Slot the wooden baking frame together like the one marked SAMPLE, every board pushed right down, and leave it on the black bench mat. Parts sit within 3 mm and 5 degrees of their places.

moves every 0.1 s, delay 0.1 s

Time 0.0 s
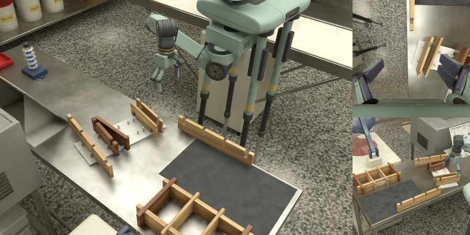C541 R493714550501600494437496422120e481689636

hold
B503497506
B509490520
B518481538
B526474551
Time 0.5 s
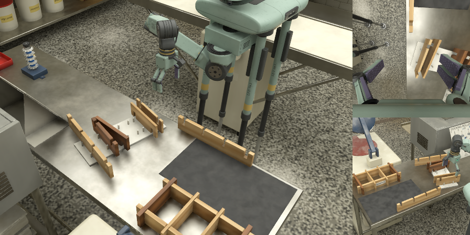C541 R494714547501600494440496420120e479689633

B529470557
B527472555
B521478544
B512488525
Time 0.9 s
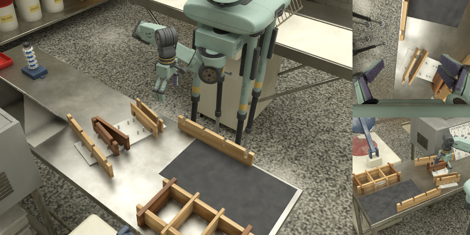C541 R495715530502600495454496411120e465689611

hold
hold
hold
hold
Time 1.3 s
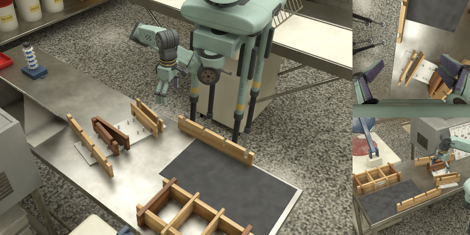C541 R496714529502600495456496410120e465689610

hold
hold
hold
R513502494499502497460
R529504487498504494460
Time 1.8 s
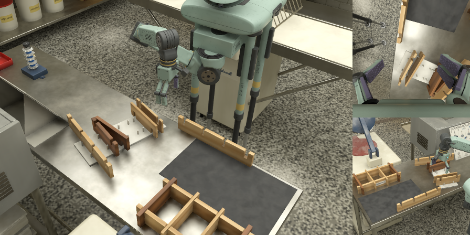C541 R497715528503600494455496411120e465689609

R544507481496506491460
R552509477494508488460e495508477
R557512475493508486460e492516472
R559514474492508485460e490524466
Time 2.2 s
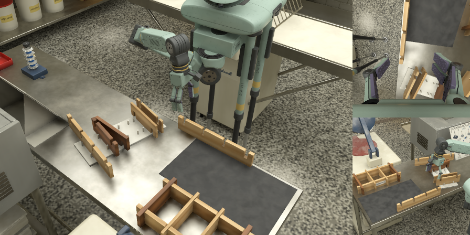C541 R517718519517597486446497416091e463691599

R556518475492507487460e491526465
R551523476493506489460
R537528482495504492466
R522529490497502495500
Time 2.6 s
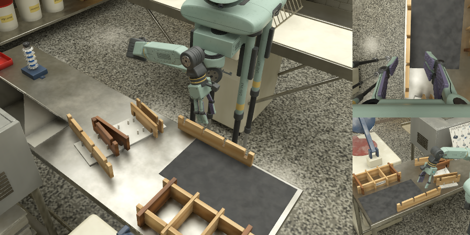C541 R536726510529593476439499421059e461697589

R509520496499501497500
R503510499
R500503499
hold
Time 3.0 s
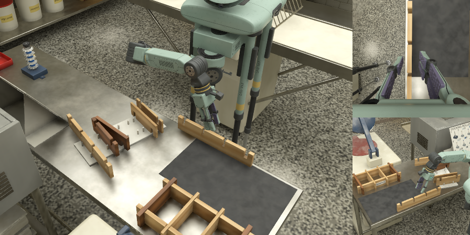C541 R540733508531592475438500422039e460700586

hold
hold
R506513499500500500491
R511527497
R509537497
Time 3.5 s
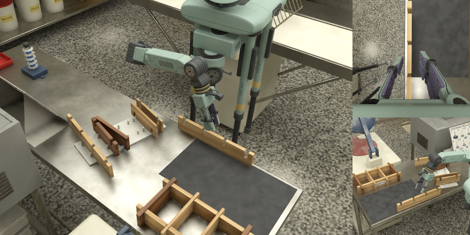C541 R541735508531591474437500422037e460700586

R504537499
R501531500500500499500
R500522500
R500510500
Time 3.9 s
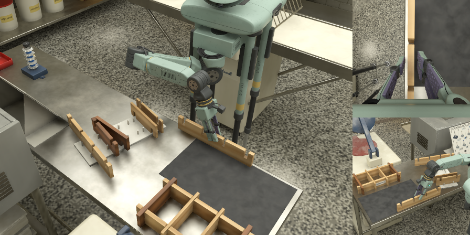C541 R543750507532591475438501422030e459706584

R500503500
hold
hold
R500500500500500500471
hold
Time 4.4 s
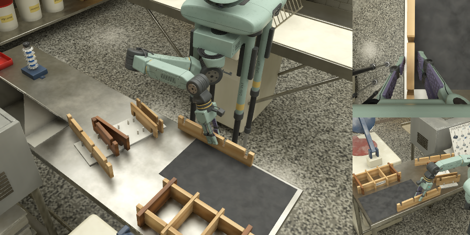C541 R543752507532591475438500422030e459706584

hold
hold
hold
hold
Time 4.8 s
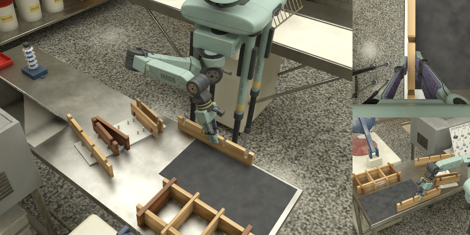C541 R543752507532591475438500422015e459706584

hold
hold
R500493500
R501479499
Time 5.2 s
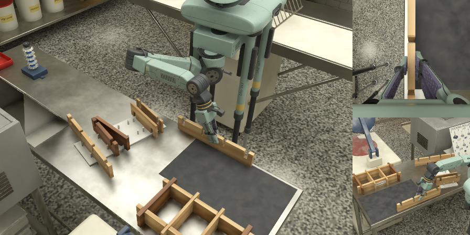C541 R543752507532591475438500422015e459706584

R506468489
R515465476
R524473462
R529485453499500500500e523492447
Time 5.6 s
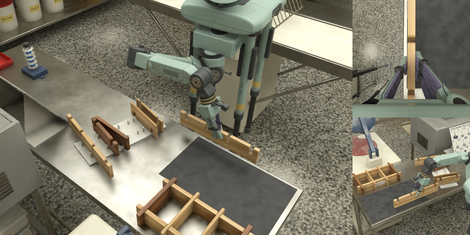C541 R547740500532591475438501422015e462701579

R531498448e524507441
R530510448e525511446
R525517456
R519521468
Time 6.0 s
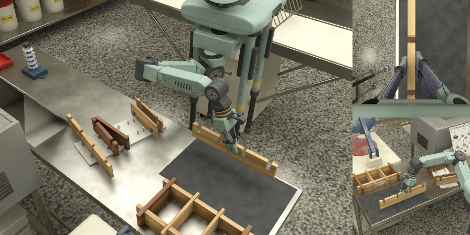C541 R561742477532592476438501422015e474701551

R511518481
R504512491
hold
hold
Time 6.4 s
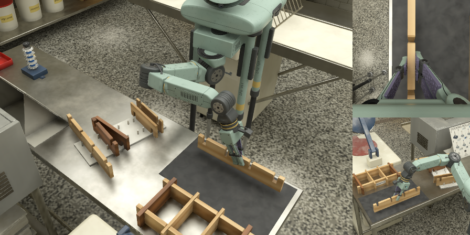C541 R563747472532591474438500422015e477703547

R500500501
R500500500
hold
R500502500
R500508500500501500500
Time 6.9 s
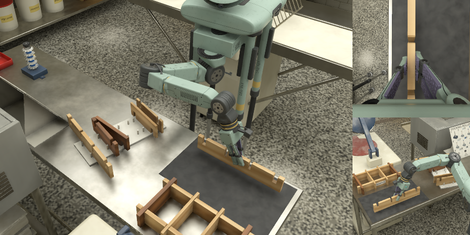C541 R563747472532591474438500422015e477703547

R500511500
R500509500
R500506500
R500506500
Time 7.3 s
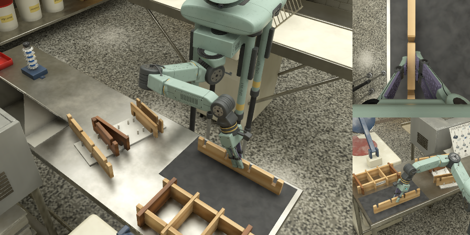C541 R564751472532591474437500422015e476705547

R500504501
hold
hold
hold
R500501500500500500524
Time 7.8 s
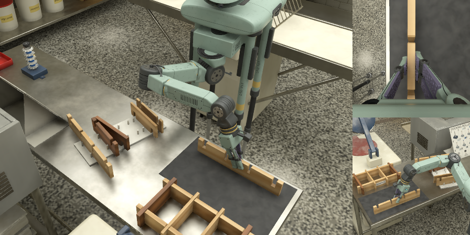C541 R564752472532591474437500422015e476705547

hold
hold
R500499500
hold
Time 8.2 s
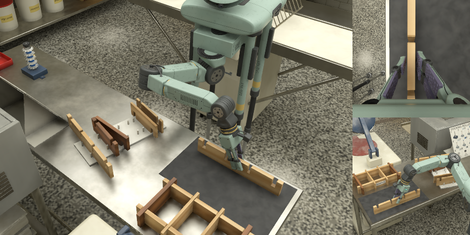C541 R564752472532591474437500422034e476705547

R500496500
R499487500
R497475500
R492460501
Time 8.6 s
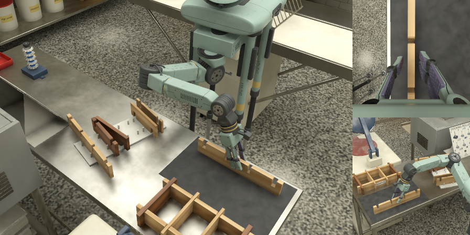C541 R563747472532591474437500422039e476703548

R486449502500501500500
R473447504
R461454506500502500500
R448466508500503499500
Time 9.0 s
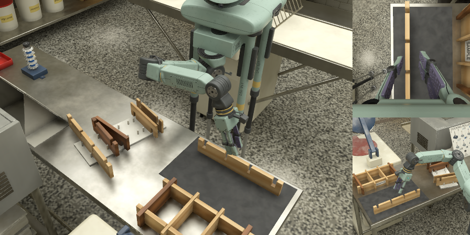C541 R555729473531591473436499423039e476697551

R441478510500503499500
R437489510500503500500
R434495510500503500500
R434498510500503500500
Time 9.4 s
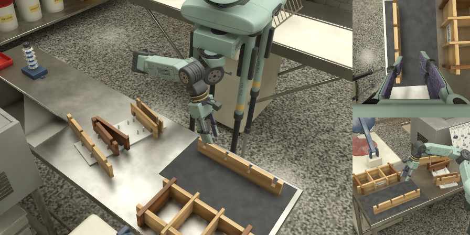C541 R528720478531591471432499426039e466699568

R434498510500503500500
R434499511500503500500
R435500511501503500500
R434501510501503500500
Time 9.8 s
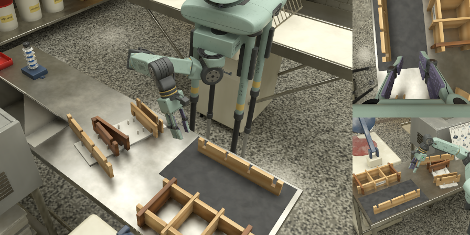C541 R501719483530590469429500429039e460704580

R436502510500502500500
R434503510500502500500
R436502510500502501500
R435502510500503501500
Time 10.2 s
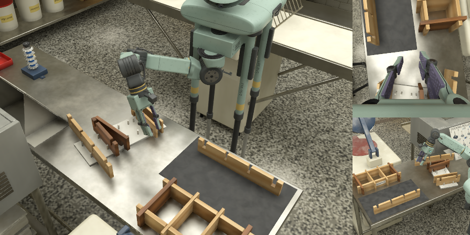C541 R474720488530590469427500431039e458708586

R435502511500503501500
R434503511500503501500
R435504510500503501500
R437507510500503500500
